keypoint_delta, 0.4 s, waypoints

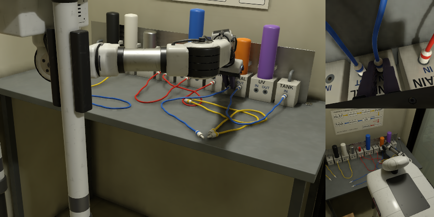R 271 431 1402, 27 85 46, -86 1 50, 12. Base. Camera 479, 1 36 93, 100 -4 0

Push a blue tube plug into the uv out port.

R496496496512499491491499506 B500500500
